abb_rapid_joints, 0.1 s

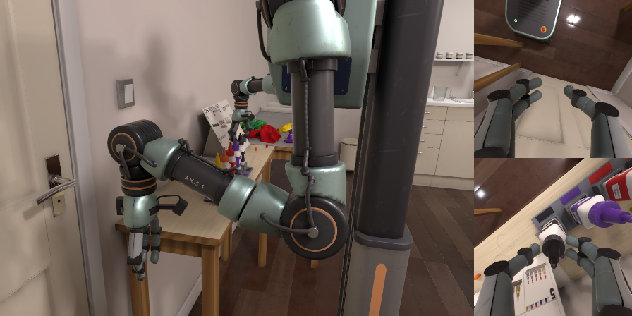R joints 20 58 42 53 -81 -98, 381 -726 144, 0 0 -100, 53 85 0, 39, tips 0 -29 145, 12 27 146, -12 27 147. L joints -14 6 126 6 -112 -74, 328 253 135, 0 0 -100, -22 98 0, 34, tips 0 26 145, 12 -25 146, -12 -25 146. Torso joints 846. Base. Camera 29 759 513, 23 -93 -28, -97 -24 2
T_ROB_R: MoveAbsJ [20.1,57.7,41.5,53.5,-81.4,-97.9], vmax, fine, tool0;
T_ROB_R: g_MoveTo 39.0;
T_ROB_R: Set_thumb [0.0,-28.8,145.2];
T_ROB_R: Set_index [11.5,27.3,146.4];
T_ROB_R: Set_middle [-11.5,27.4,146.6];
T_ROB_L: MoveAbsJ [-13.5,5.8,125.9,6.2,-112.4,-73.6], vmax, fine, tool0;
T_ROB_L: g_MoveTo 33.7;
T_ROB_L: Set_thumb [0.0,25.8,145.4];
T_ROB_L: Set_index [11.5,-24.9,146.4];
T_ROB_L: Set_middle [-11.5,-25.2,146.4];
Set_torso [845.6];
Set_base [0.0,0.0,0.0];

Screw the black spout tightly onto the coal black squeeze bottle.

T_ROB_R: MoveAbsJ [20.7,57.4,41.0,52.9,-81.6,-126.0], vmax, fine, tool0;
T_ROB_R: g_MoveTo 39.1;
T_ROB_R: Set_thumb [0.0,-28.7,145.2];
T_ROB_R: Set_index [11.5,27.3,146.3];
T_ROB_R: Set_middle [-11.5,27.6,146.5];
T_ROB_L: g_MoveTo 34.3;
T_ROB_L: Set_thumb [0.0,26.4,145.3];
T_ROB_L: Set_index [11.5,-25.0,146.3];
T_ROB_L: Set_middle [-11.5,-25.6,146.2];
Set_base [0.0,-0.1,0.0];
